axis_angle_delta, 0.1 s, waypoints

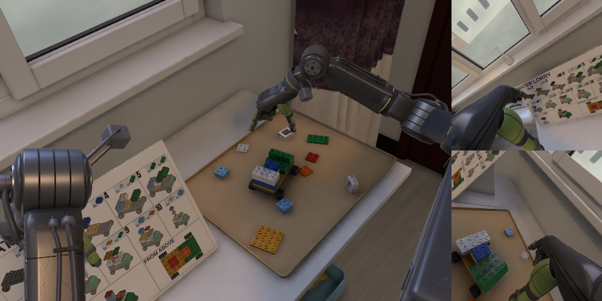R 523 -365 126, -1 1 -100, 92 40 0, 68, tips 15 -10 123, 15 103 125, 6 44 75, -10 41 66, -21 39 60. L 532 248 366, 0 0 -100, -100 0 0, 96, tips 15 12 123, 21 -106 124, 4 -106 125, -13 -107 122, -28 -104 102. Base. Camera 116 385 835, 45 -59 -67, -84 -53 -9

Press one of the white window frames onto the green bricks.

right position: 0.4 -2.8 -1.7; rotation: 0.67 0.21 -0.71 12.0; gripper: 4.3; thumb: 0.0 2.1 -1.0; index: 0.0 -1.2 0.1; middle: 0.0 0.0 0.0; ring: 0.0 0.0 0.0; little: 0.0 0.0 -0.1
left position: 0.0 0.0 0.0; rotation: -0.16 -0.98 -0.11 0.1
base: 0.0 -0.1 0.0
